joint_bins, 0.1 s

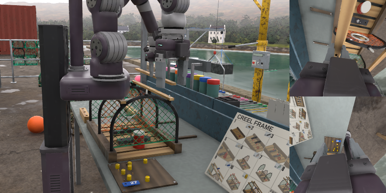R joints 52 -10 30 113 0 47 8, 232 -408 453, 0 1 -100, -87 -50 0, 74. L joints 32 9 29 110 -1 31 -110, 337 367 368, 1 2 -100, -98 -20 -2, 23. Torso joints 877. Base. Camera 13 -1229 591, 17 96 -21, 99 -16 2

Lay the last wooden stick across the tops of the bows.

128 128 128 128 128 128 128 202 133 114 132 146 128 120 124 1 128 128 128 128
